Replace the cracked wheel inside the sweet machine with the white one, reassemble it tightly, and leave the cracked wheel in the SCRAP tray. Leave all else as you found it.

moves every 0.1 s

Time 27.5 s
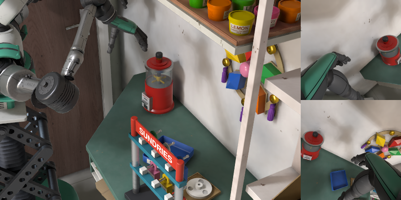C535 R479674585499600500596501527096t515488623i521606624m504606625r487607622l472604602e432667508 L460678689500600500404500472096t515512623i521394624m504394625r487393622l472396602e378671730

hold
Rm500498500
Ri498500500m500481499r500489501l500498501
Ri496500500m500456485r500458494l502476507
Ri495500500m502446462r502437467l506446496
Rm502461457r503452448l507440467
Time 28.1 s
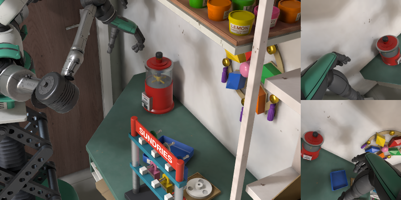C535 R479674585499600500596501527079t515488623i517606624m504559607r488560612l475574609e432667508 L460678689500600500404500472096t515512623i521394624m504394625r487393622l472396602e378671730

Ri498500500m502484471l504464455
Rr501497481l501491466
Rm500499494l500501486
Rm500500495r500500495l501500495
Rr500501496l501501497 Lt500501499i500498499
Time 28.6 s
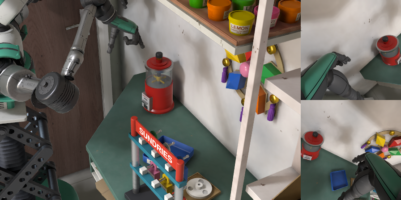C535 R479674585499600500596501527071t515488623i515606624m506543576r490539569l479538561e432667508 L460678689500600500404500472096t515512623i521394624m504394625r487393622l472396602e378671730

Rr500500498 Lt500508497i500491496m500495498r500498499
Rr500500499 Lt499515492i500484491m500490494r500492495l499495497
Lt500520487i500479485m500482487r500485490l499489492
Lt501516487i500484488m500482486r500483488l498483485
Lt500509491i500490490l499487488
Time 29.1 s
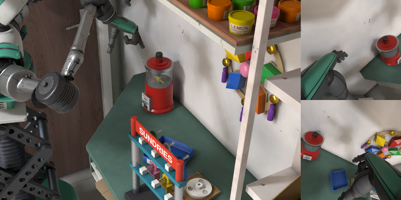C535 R479674585499600500596501527071t515488623i515606624m506543574r490540566l479539559e432667508 L460678689500600500404500472096t515533611i521375612m504376613r487379612l471384594e378671730

Lm500494495r500492494
Lr500495495l499496495
Lr500496497l499497496
hold
R499502503502500501500
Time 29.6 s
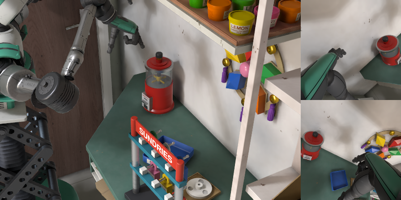C535 R479674585499600500596501527071t515488623i515606624m506543574r490540566l479539559e432667508 L460678689500600500404500472096t515536607i521370607m504370608r487369605l470377585e378671730

R497505508505501503500
R495508514509502506500
R492511519512503509500
R489513524515504512500e500505498
R486515528518506516500e499503498
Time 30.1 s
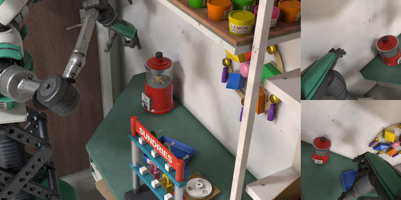C535 R475678594488598517597508524071t515488623i515606624m506543574r490540566l479539559e433669508 L460678689500600500404500472096t515536607i521370607m504370608r487369605l470377585e378671730

R483515532521508520500e500506498
R480515534524511524500e500509498
R477513536525513528500e500511497
R476510537526516534500e501511497
R475505537526518540500e500511497
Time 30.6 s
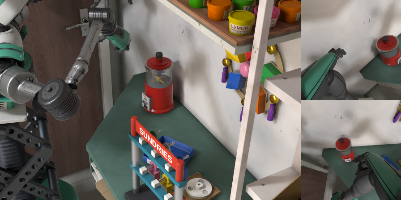C535 R465684611461575554592536515071t515488623i515606624m506543574r490540566l479539559e433673507 L460678689500600500404500472096t515536607i521370607m504370608r487369605l470377585e378671730

R477501535526521545500e499511497
R481498532525523550500e498512496
R486496529523525556500e498513496
R492495524521526561500e498514497
R499496520518527566500e497514495
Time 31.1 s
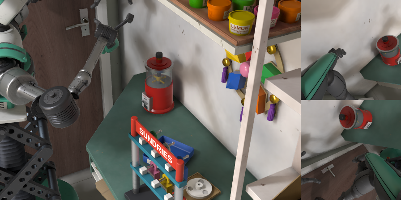C535 R456681629458503591540590516071t515488623i515606624m506543574r490540566l479539559e432679506 L460678689500600500404500472096t515536607i521370607m504370608r487369605l470377585e378671730

R507499515516527569500e497513497
R514504511514526572500e496512495
R519512506512525574500
R523520502511525575500
R524528498510524574500
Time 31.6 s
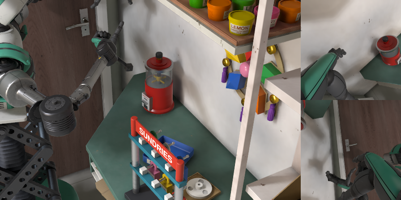C535 R464682635531468589442568545071t515488623i515606624m506543574r490540566l479539559e431685504 L460678689500600500404500472096t515536607i521370607m504370608r487369605l470377585e378671730

R523535495509524573500
R519541492509523571500
R515546490509523568500
R510549488508523565500
R505549486507523561500e494509496
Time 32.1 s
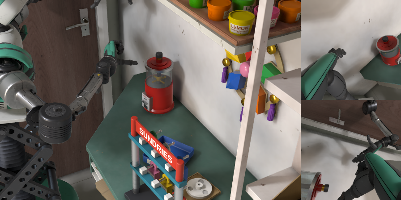C535 R476707630572535560451464579071t515488623i515606624m506543574r490540566l479539559e428690502 L460678689500600500404500472096t515536607i521370607m504370608r487369605l470377585e378671730

R501548486507522556500e495506496
R497546486506522550500e496505497
R495543486505521545500e496504497
R493539486504519539500e496504498
R491533488503517533500e497503498
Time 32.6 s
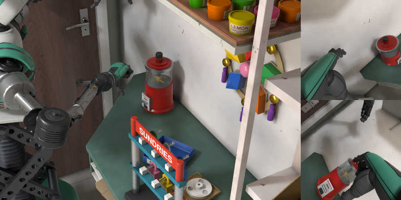C535 R474732622540580545526443578071t515488623i515606624m506543574r490540566l479539559e426693501 L460678689500600500404500472096t515536607i521370607m504370608r487369605l470377585e378671730

R491528490502515527500
R492521492501512522500
R494516493501509516500
R496509496500506509500
R498504498500503504500
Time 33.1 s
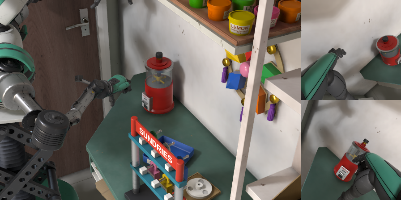C535 R469743618519589542559456567071t515488623i515606624m506543574r490540566l479539559e425695500 L460678689500600500404500472096t515536607i521370607m504370608r487369605l470377585e378671730

hold
hold
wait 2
R503496499500504501500t500504501i500497501 L503507492499498500500t500496504i500506505m500503504r500505504l501503503
R507492498499508502500t500509502i500491502 L507516483497495499500t500495505m500505504r500506505
R512489497498513504500t500511501i500489501 L512527474495491498500m500505504
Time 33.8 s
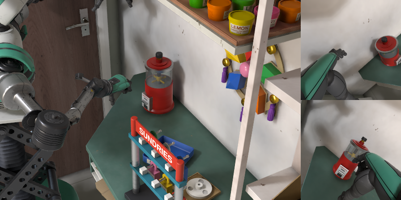C535 R470742617519589540564457564065t515492624i515601625m506543574r490540566l479539559e425695500 L461681686501600499405500469096t515533610i521374611m504373611r487373608l471381590e379672729

R516487496498516505500t500513500i500488500 L514533468494489497500t500494503i500505502m500502500
R517485496498518506500t500510500i500489500 L514535467492488494500t500501499i500501500m500501501
R517484496498519506500t500511500i500488500 L512532469490488491500t500499500i500502501
R517483497498519506500t500512500i500489500e515495513 L509528474489489489500t500492505i500505503m500503502
R516484498497519506500t500512499i500489499m500500499r500501499e518494518 L506525478489489488500t501483509i500510505m500506502
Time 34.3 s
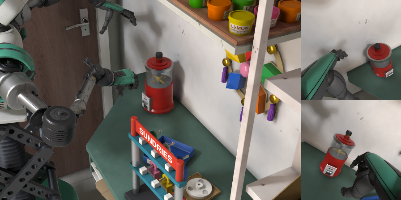C535 R479735615521593531585467542036t515511625i515581625m506543574r490540566l479539559e431694505 L468697670514598485414505450096t515528613i521379614m504376613r487375610l471382591e386678727

R516484500497519506500t500499500i500499500m500500501r500501500 L505523481489490488500t500502499i500497499m500499500
R516485501497519506500t500501500i499500500m500500501 L504521483488491487500t500509495i500493496m500497499
R515484502498518506500t501512498i501487498m500500499r500500499 L503520484488491487500i500493496m500497499e496514502
R514484503498518505500t502528494i503472493m500500497r500500497l500500497 L502519485489491487500t500504498
R513484504497519505500t500502500i500499500m501500500r499500500l500499500 L503517485489491487500
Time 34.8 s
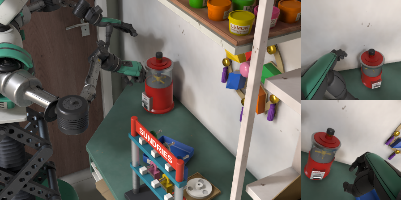C535 R487727614520596521597477513010t516528622i516563623m506543573r490540565l479539558e440692516 L471707661539588472425512435096t515530612i521376612m504376613r487375610l471382591e385686727

R513485506497519506500t499488502i499515503m500500502r500500502 L503518486489491487500
R513484508498519506500m500500502r500500502l500500502 L503518486489491487500
R513485509498519506500i499507501 L502519485489491486500
R512485510497519506500 L503518485489491486500
R510485512497518506500e513487539 L503518485489491487500
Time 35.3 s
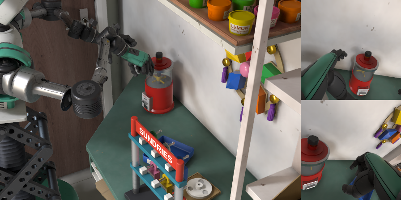C535 R493719618514598511597488481029t515516624i515578626m506543574r490540566l479539560e449689534 L474716654563569464440514421096t515530612i521376612m504376613r487375610l471382591e387697725

R509484514498518506500 L503518486489491487500
R509484515498519506500 L503518485489491487500e510523487
R508485517498519506500e506481543 L504519485489491486500
R507485519497518506500e502472543 L504518484489491486500e508531481
R507485521497518505500e498470543 L504518484489491487500e504538477
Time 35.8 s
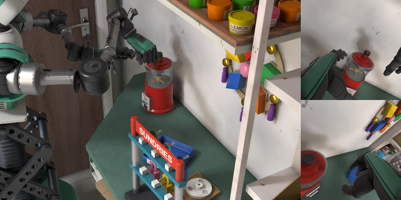C535 R497712626506600503587496450029t515516624i515578626m506543574r490540566l479539560e453680555 L476725646582545465456510411096t515530612i521376612m504376613r487375610l471382591e391710717

R505486521498517505500e495474543 L504517484489492487500e501540474
R503489517499513504500e494482535 L504518485489492487500e499540472
R502492511499509503500e495488525 L504516486490492487500e497536472
R502496505e497494513 L503512488492493490500e496528475
R501498501500502500500 L502508491495495493500e497519482
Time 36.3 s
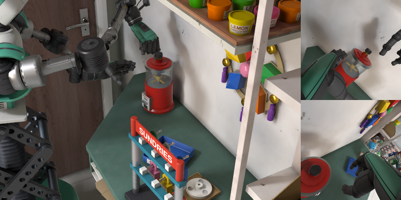C535 R499707633500600500575500434029t515516624i515578626m506543574r490540566l479539560e451671570 L478732639594521471470501404096t515530612i521376612m504376613r487375610l471382591e391728704

L501504495e498510490
L500502498499499499500
hold
hold
hold
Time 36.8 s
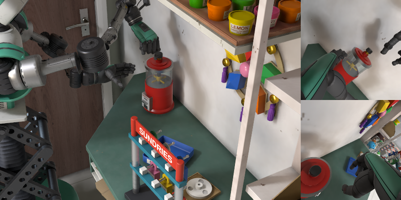C535 R499707633500600500574500433029t515516624i515578626m506543574r490540566l479539560e451671570 L478733638595518473473500404096t515530612i521376612m504376613r487375610l471382591e390731701

B505503500
B514509500
R501500502 B524516500
B530520499
B532521499
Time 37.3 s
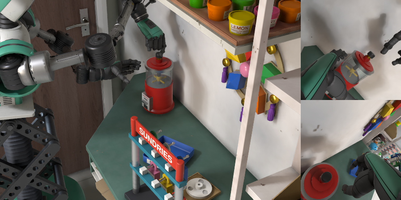C535 R507707642500600500574500433029t515516624i515578626m506543574r490540566l479539560e457671578 L486733647595518473473500404096t515530612i521376612m504376613r487375610l471382591e396731708

B529519499
B522515500
B512509500
hold
hold
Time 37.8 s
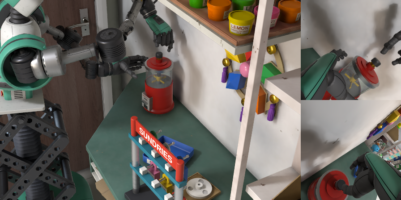C535 R513707649500600500574500433029t515516624i515578626m506543574r490540566l479539560e465671587 L492733654595518473473500404096t515530612i521376612m504376613r487375610l471382591e404731717

hold
hold
hold
hold
hold
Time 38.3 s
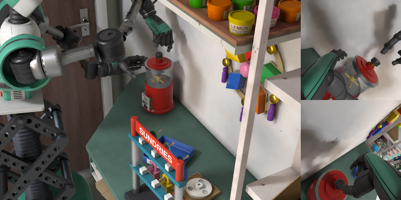C535 R513707649500600500574500433029t515516624i515578626m506543574r490540566l479539560e464671586 L492733654595518473473500404096t515530612i521376612m504376613r487375610l471382591e404731717

hold
R495504504500501500500t500504500i500496500e499498503 L505499506500498500500t500497502i500502502m500503502r500503502l501504503e496504499
R491509508500502500500t500506499i501494499m500500499e498495506 L513500512500497499500t500495504i500504504m500505504r500506504l501505505e494508496
R490513510500503500500t501519496i502481496m500500497r500500498l500500498e497494507 L520501510t500495503i500505504l500504503e495511491
R493513507t500502500i500497500m500501500r499500500l501500500e498494505 L523503502i500506504m500505503r500505504e499511485
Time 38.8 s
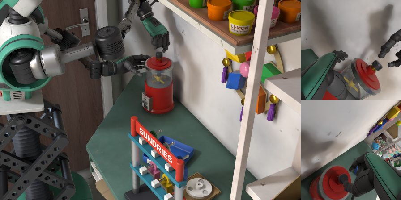C535 R510710651500600500573500431016t515524623i516568624m506543573r490540566l479539559e464669588 L497734657595517476475500403096t515526615i521380616m504380617r487380613l472387596e402733716

R496513504i499505501m500500501r500500501l500500501e499496503 L524503496500499500500i500505503m500505503r500504503e502511481
R498513501t499492502r500500501l500500501e500498501 L524503494t500498501e503510479
R500513499 L522503494t500497502r500502501e502510479
R500512500i500501500e500500499 L518502495500500499500t500496502i500502501e501509482
R500508500 L510502497t500490504i500507503m500503501e500506489
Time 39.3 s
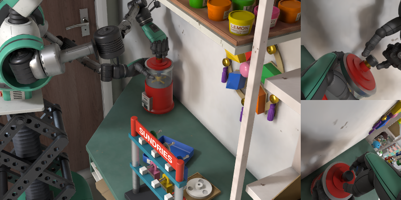C535 R509717652500600500572500431023t515520624i515573625m506543574r490540566l479539560e463669589 L509736655596517476476500403096t515521618i521386619m504385620r487384616l472388596e403738705

Lt500499500i501500500m500500501e500503496
Lt500497501i500501500r500505503l500504503
L500499499t500504499i500497499r500500501l500500501
Lr500499499
Li501498500l500498499
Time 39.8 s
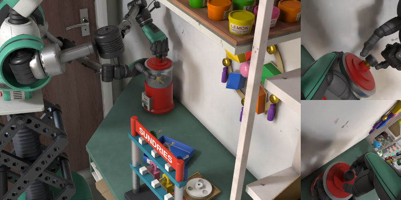C535 R509717652500600500572500431023t515520625i515573625m506543574r490540566l479539560e463669589 L509736655596517476476500403096t515520619i520384619m504385621r487385617l472388597e403739704

Rt500506500i500495500 Lt500496503i501500500m500506504r500507504l500507505
R500500500i500490500 L500499500t500490505m500512505r500511505l500510507e497503497
R501500499t500506500i500495500 Lt500486505m500513504r500511504l500509506e496504496
Rt500505500i499500500 Lt501490503i500504502m500502500r500499500l500501501
Rt500501500i500497500 Lt501478506i500510504m500504500r501500500
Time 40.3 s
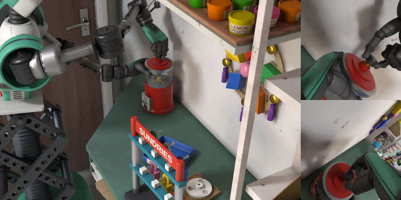C535 R509717652500600500572500431014t515526625i515568626m506543574r490540566l479539560e463669589 L509736655596517477476501403096t515516621i521386619m504389624r487389620l471395602e402740703

Rt501511497i502487497m500500499r500500498l500500499 Lt501469506i500515505m500508501r501503501l501501500
Rt502522493i504476492m500500497r500500497l501500497 Lt501467505i500515504m500511501r500506502l501502501
R500500500500498500500t503531488i505469487m500500497r500500497 Li500513504
R500500500500495500500m500500497r500500497l501501497 Lt500468505
R500500500500488500500t504531487i505469486m500500497r500500497 Li500511504r500506502
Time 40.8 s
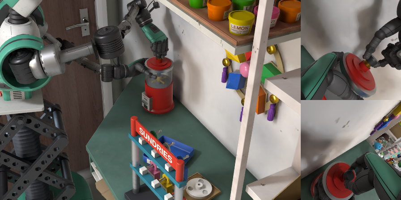C535 R509717652500600500575500434011t515528624i517565625m507543570r490540562l479540556e464669588 L509736655596517477476501403096t515514622i520389620m504390623r487390620l472395602e402740703

R500500500500481500500m500500497r500500497l500500498
R500499500500474500500t504530488i505469487m500500497r500500497l500500498
R500499500500467500500t502528489i505471488m500500497l500500498e503497468
R500499500500459500500t501526490i505472489m500500497r500501497l500501498
R500499501500450500500t501525491i504474490m500500497l500501498e501502455
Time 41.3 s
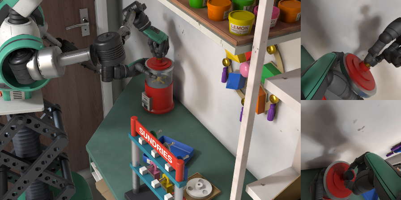C535 R509717652500600500597500477011t515529624i519566626m507544566r490540558l479540553e465668574 L509736655596517477476501403096t515514622i520389620m504390623r487390620l472395602e402740703

R500499501501445500500t503525491i501473489m500501498l500501498
R500498500501443499500t506527490i501471488m500501498r500501499e497511455 Lt499469505m501512502
R500498500500444499500t507528489i501469487l500501499
R500498500500445499500t505527490i506471489m500501499r499501499
R500498500501446500500t502524491i505474490r499501499
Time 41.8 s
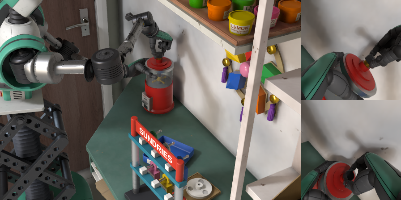C535 R509718652500600499568501574011t517529624i515566626m507545563r490542556l478542551e464673556 L509736655596517477476501403096t515514622i520389620m504390624r487390620l472395602e402740704

R500498500501447499500t501522493i504476491e501516497
R500498500501447499500t500519494i504478493
R499498500500446499500i503479492r500501500
R500499500500444499500t500518494i504480493
R500499500500443499500i503479493
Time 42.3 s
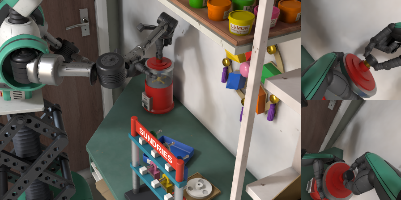C535 R509718652500600500490500599012t517528624i516566626m507545562r490543556l478542551e466682563 L509736655596517477476501403096t515514622i521389620m504390624r487390620l472395602e402740703

R499499499500449499500t500521493i503476491 Lt498469504r501507502l500502501
R498499499500469500500t501525491i504471489
R499499499500488500500t501526491
Ri505472489 L500499499
Rt501524492i505474490 Li501510503l500501500
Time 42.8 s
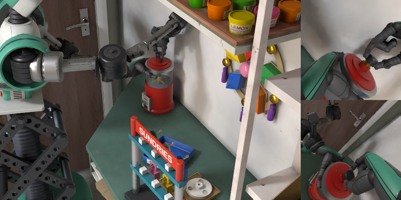C535 R509717652499600501445499583012t516528624i516566626m507545562r490543556l478542551e466682578 L509736655596517477476501403096t515514622i521389621m504390624r488391620l472396602e402740703

R499499499t500516495i502482494
R499499499499501499500t502504499i498495499
R499499499499502499500t503499500i499501500
R500499500499503500500t502499500i499501500
R500499500500510500500t502499500i499501500e501498487
